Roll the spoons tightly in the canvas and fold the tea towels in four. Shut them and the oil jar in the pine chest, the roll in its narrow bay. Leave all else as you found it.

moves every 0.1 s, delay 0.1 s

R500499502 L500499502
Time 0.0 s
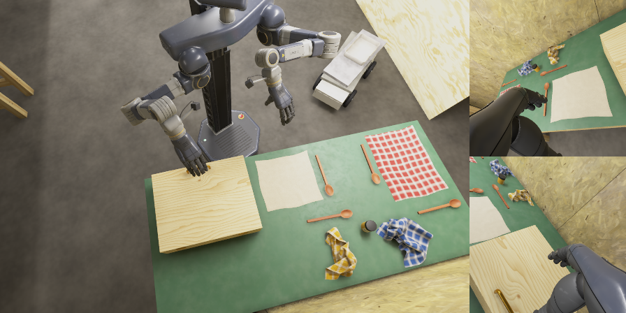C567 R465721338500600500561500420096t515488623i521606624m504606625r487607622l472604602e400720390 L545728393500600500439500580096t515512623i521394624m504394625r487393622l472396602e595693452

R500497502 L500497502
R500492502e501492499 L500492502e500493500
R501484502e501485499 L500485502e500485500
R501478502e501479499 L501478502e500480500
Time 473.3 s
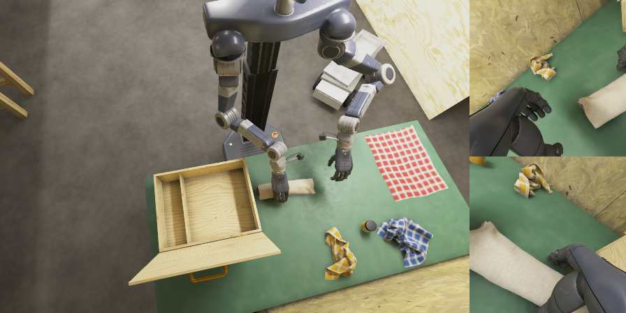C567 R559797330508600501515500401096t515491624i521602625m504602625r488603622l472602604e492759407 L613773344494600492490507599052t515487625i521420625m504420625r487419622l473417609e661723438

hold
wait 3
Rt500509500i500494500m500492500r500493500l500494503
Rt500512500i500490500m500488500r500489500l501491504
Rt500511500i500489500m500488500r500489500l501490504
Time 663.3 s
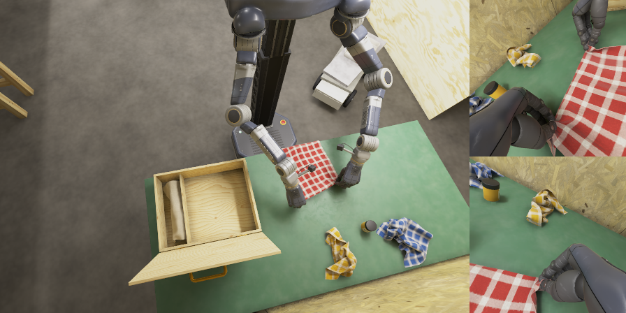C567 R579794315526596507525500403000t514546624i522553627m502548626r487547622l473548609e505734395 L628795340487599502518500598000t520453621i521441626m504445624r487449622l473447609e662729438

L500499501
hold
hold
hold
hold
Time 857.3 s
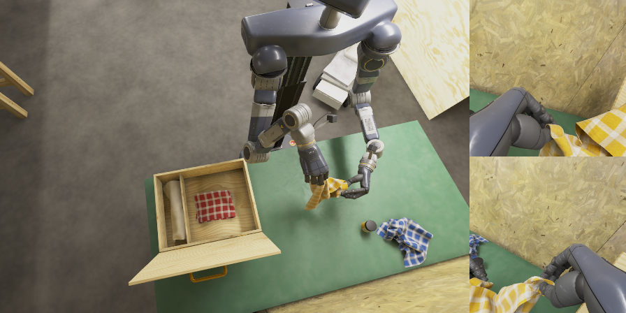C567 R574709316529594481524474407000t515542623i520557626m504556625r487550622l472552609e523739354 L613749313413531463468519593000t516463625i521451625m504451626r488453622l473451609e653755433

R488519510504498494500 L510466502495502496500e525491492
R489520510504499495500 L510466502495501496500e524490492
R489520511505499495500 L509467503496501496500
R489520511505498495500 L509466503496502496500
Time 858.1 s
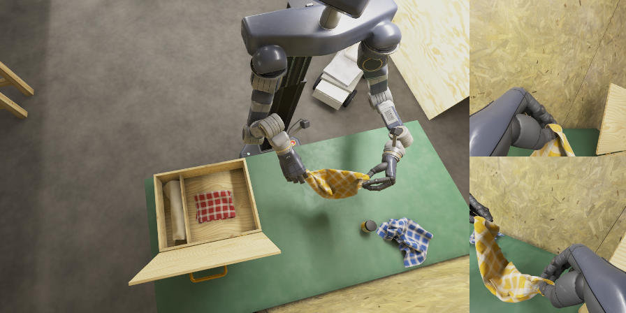C567 R566727325545589496525483405000t515541623i520557626m504556625r487550622l472552609e523755384 L622721314415538463476534591000t516463625i521451625m504451626r488453622l473451609e672746425

R498523510505500495500 L501465501497499497500e520483486
R499523510505499495500 L500465501497499497500
R499523509504499496500 L499465502498499498500
R499523509504499496500 L499465501498499498500
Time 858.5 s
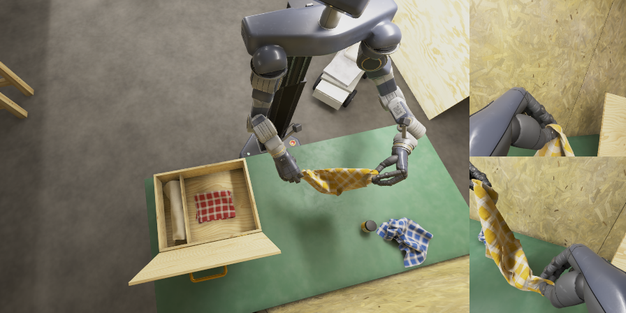C567 R565737329552585502525487404000t515541623i520557626m504556625r487550622l472552609e528758400 L623705314418541461477539589000t516463625i521451625m505451626r488453622l473451609e681739419

R499520508504500496500 L499469501498499498500
R499515507503500497500 L499477501498499498500
R500509504501500498500 L499486501e508490494
R500504502 L499494502e505494498
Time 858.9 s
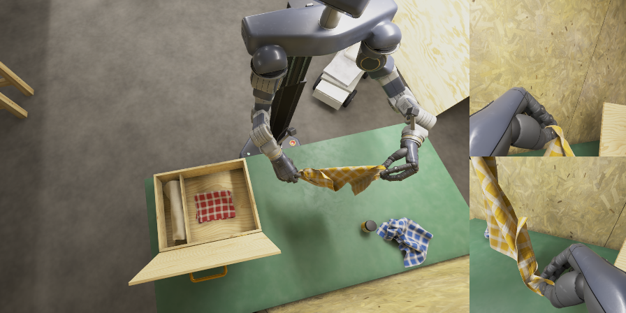C567 R565746333557582507525491404000t515541623i520557626m504556625r487550622l472552609e533757412 L623692314420542458477542588000t516463625i521451625m505451626r488453622l473451609e686731412

Le501498500
L500499501
hold
hold
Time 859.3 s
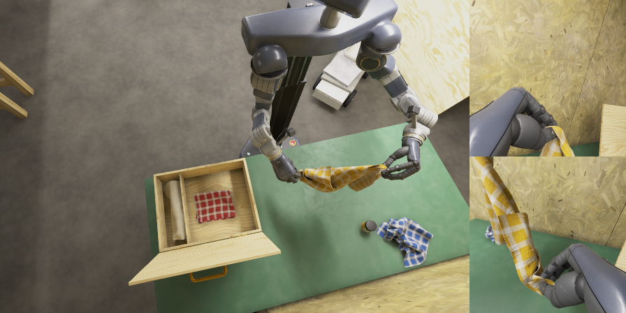C567 R565746333557582507525491404000t515541623i520557626m504556625r487550622l472552609e533757412 L623691314420542458476542588000t516463625i521451625m505451626r488453622l473451609e687731413

hold
hold
hold
hold
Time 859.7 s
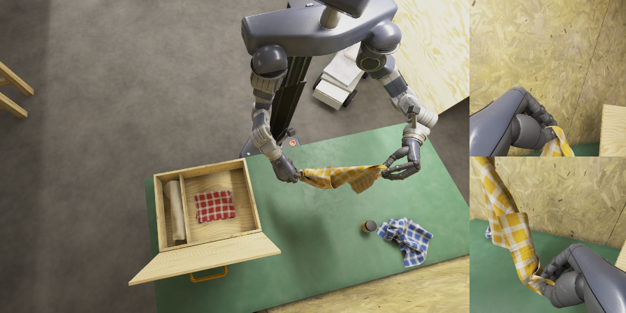C567 R565746333557582507525491404000t515541623i520557626m504556625r487550622l472552609e533757412 L623691314420542458476542588000t516463625i521451625m505451626r488453622l473451609e687731413

hold
hold
hold
hold
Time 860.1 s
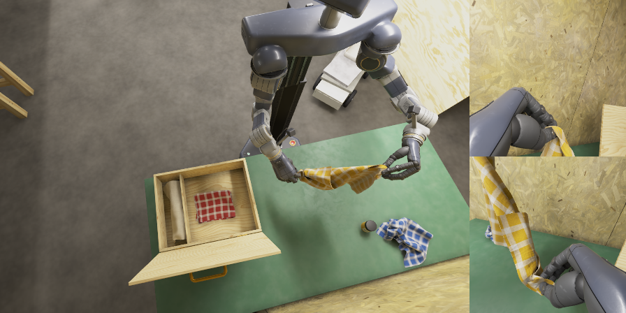C567 R565746333557582507525491404000t515541623i520557626m504556625r487550622l472552609e533757412 L623691314420542458476542588000t516463625i521451625m505451626r488453622l473451609e687731413

Rt502516494
Rt501508497i500492497m500498499r500503500l500504500
Rt500498501i501499499m500501500r500507500l499507500
Rt500494501i501502499m500502500r500509500l500507500
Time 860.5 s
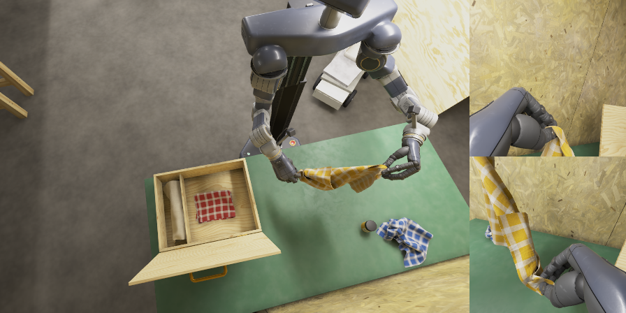C567 R565746333557582507525491404000t515541623i521557626m504556625r487552621l472554609e533757412 L623691314420542458476542588000t516463625i521451625m505451626r488453622l473451609e687731413

Rt500493501m500502500l500506500
Rt500494501
Rt500495500i500504500m500504500r500504500l500505500
Rt500497500i500503500
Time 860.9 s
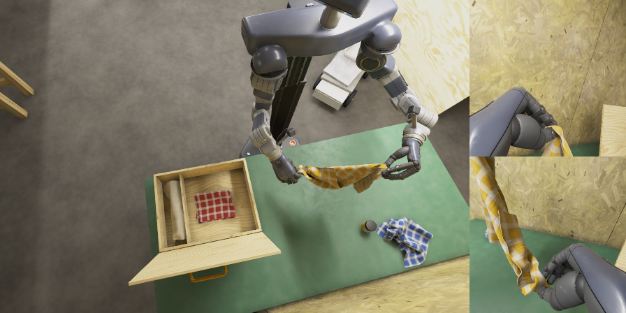C567 R565746333557582507525491404009t515534625i521559625m504559625r487560621l472561609e533757412 L623691314420542458476542588000t516463625i521451625m505451626r488453622l473451609e687731413

hold
hold
R498499501t500497500i500503500m500503500r500503500l500503500
R497498501
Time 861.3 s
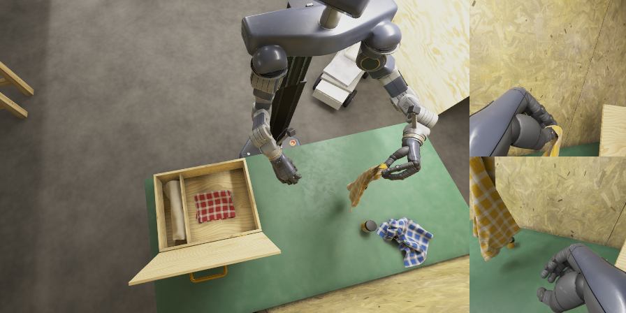C567 R565746333557582507525491404015t515532624i521562625m504562625r487562621l472564609e533757412 L623691314420542458476542588000t516463625i521451625m505451626r488453622l473451609e687731413

R496496500t500495500i500505500m500505500r500505500l500505500
R495496499m500503500
R494496499501499499500t500495500i500505500m500504500r500504500l500504500
R493495498502499497500t500497500m500503500
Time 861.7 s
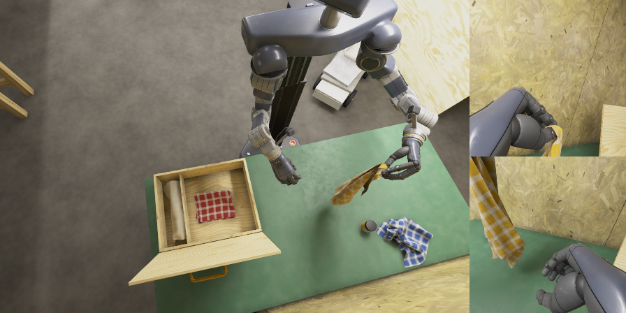C567 R564745332557582508525491404024t515527624i521567625m504567625r487568621l472569609e532758410 L623691314420542458476542588000t516463625i521451625m505451626r488453622l473451609e687731413

R491495496502499495500t500496500i500504500m500504500r500503500l500504500
R490495494503499493500
R490495492505499491500t500497500i500503500m500503500r500503500l500503500
R491494491505499490500
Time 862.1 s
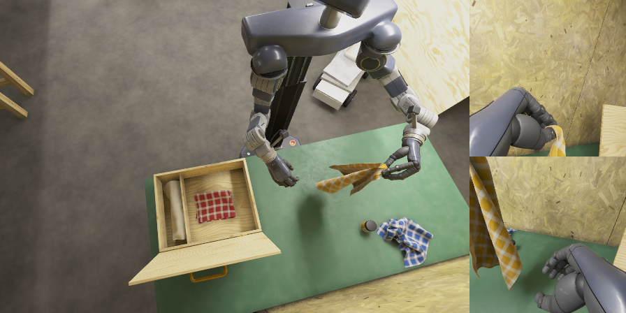C567 R561743330563577511526493404032t515523624i521571625m504571625r487571621l472573609e531758406 L623691314420542458476542588000t516463625i521451625m505451626r488453622l473451609e687731413

R494495490506500489500
R498496488506500487500
R501496486506500486500
R501496486507500486500
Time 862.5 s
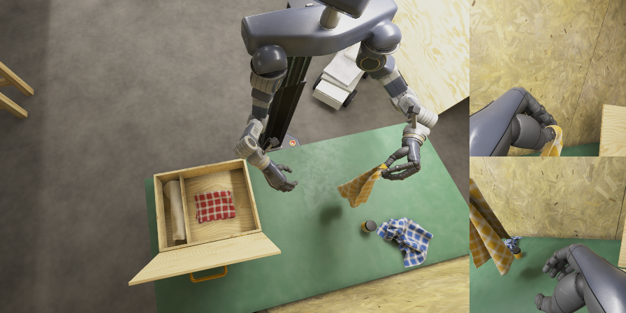C567 R559740325576562519526497403036t515522624i521573625m504572625r487573622l472574609e527758398 L623691314420542458476542588000t516463625i521451625m505451626r488453622l473451609e687731413

R501498489506500489500
R501499495503500494500
hold
hold
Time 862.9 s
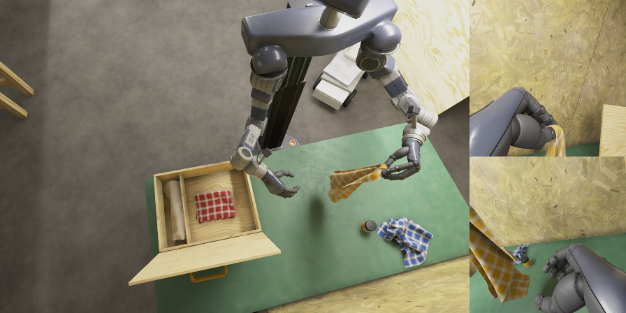C567 R560739321584550523526501403036t515522624i521573625m504572625r487573622l472574609e526758396 L623691314420542458476542588000t516463625i521451625m505451626r488453622l473451609e687731413

hold
hold
hold
hold
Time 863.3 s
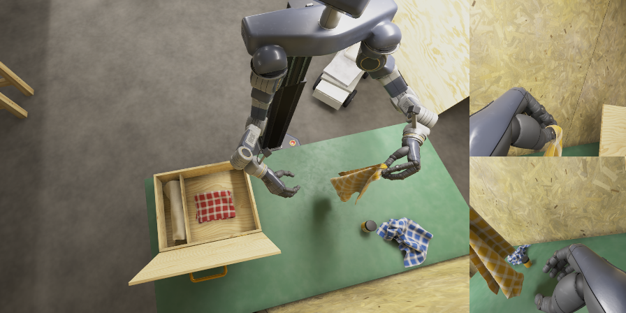C567 R560739321584550523526501403036t515522624i521573625m504572625r487573622l472574609e526758396 L623691314420542458476542588000t516463625i521451625m505451626r488453622l473451609e687731413

hold
R499499501
hold
hold
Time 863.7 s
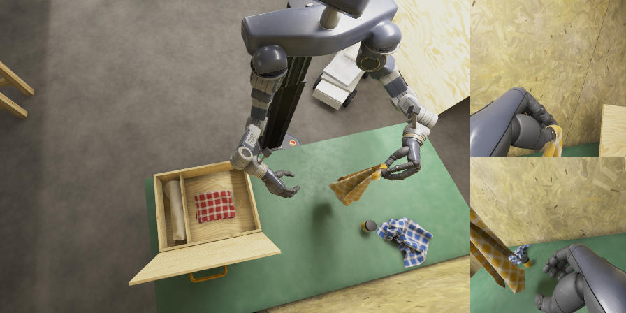C567 R560739321584550523526501403036t515522624i521573625m504572625r487573622l472574609e526758396 L623691314420542458476542588000t516463625i521451625m505451626r488453622l473451609e687731413

hold
hold
hold
hold
